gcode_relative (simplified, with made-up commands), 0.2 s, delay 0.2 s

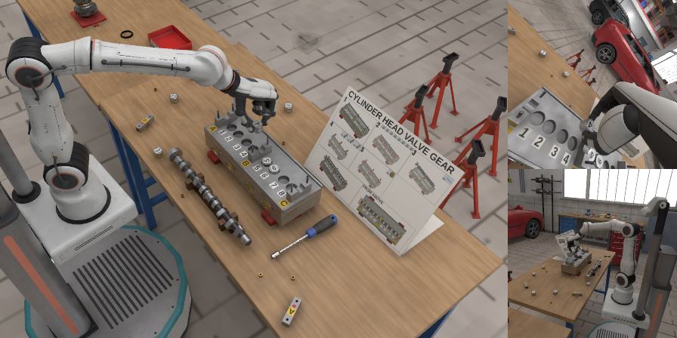R 565 -265 181, -1 -21 -98, 100 -9 1, 13, tips 22 42 176, 22 89 177, 9 64 89, -14 61 80, -31 59 72. Base. Camera -123 -1041 1178, 43 49 -76, 75 -66 0

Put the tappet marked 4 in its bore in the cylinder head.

G91 G1 X-4.9 Y-2.5 Z-18.2 A0.0 B0.0 C0.0 S0.0
